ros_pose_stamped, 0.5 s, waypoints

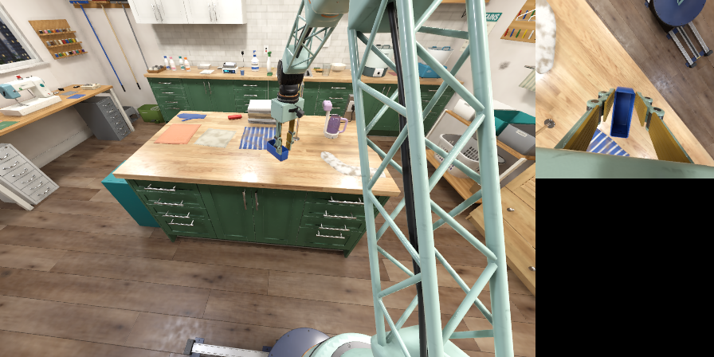R 836 206 179, 3 1 -100, -66 75 -1, 50. Base. Camera 62 217 683, 73 7 -68, 9 -100 0
pose: {position: {x: 0.8364, y: 0.2059, z: 0.1793}, orientation: {x: -0.351, y: 0.936, z: -0.001, w: 0.013}}
gripper: {position: 0.0498}
base: {forward: 0.0000, left: 0.0000, turn_left: 0.000}

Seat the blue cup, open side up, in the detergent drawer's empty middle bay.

pose: {position: {x: 0.7176, y: 0.2132, z: 0.2007}, orientation: {x: -0.332, y: 0.943, z: 0.002, w: 0.000}}
gripper: {position: 0.0363}
